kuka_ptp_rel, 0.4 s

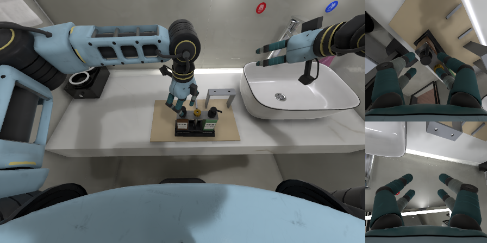R joints 82 89 -60 128 -97 61 115, 500 -287 331, 73 24 -64, -31 95 -1, 49, tips 19 -33 131, 19 32 131, -19 33 131, -19 -32 131. L joints 102 18 -93 101 -79 89 41, 401 -7 200, 0 0 -100, 74 -67 0, 41, tips 18 29 131, 19 -28 131, -19 -29 131, -19 29 131. Torso joints 630. Camera 120 -3 563, 50 -1 -86, -2 -100 0

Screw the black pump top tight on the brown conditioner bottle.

R: GRIP(49.6)
L: PTP_REL {A1 -1.80, A2 -0.21, A3 -3.79, A4 0.64, A5 -2.37, A6 -4.04, A7 12.60}
L: GRIP(31.0)
L: SET_thumb({thumb_x 0.2, thumb_y -5.2, thumb_z 0.0})
L: SET_index({index_x 0.0, index_y 5.5, index_z 0.1})
L: SET_middle({middle_x 0.0, middle_y 4.9, middle_z 0.0})
L: SET_ring({ring_x 0.0, ring_y -5.6, ring_z -0.1})
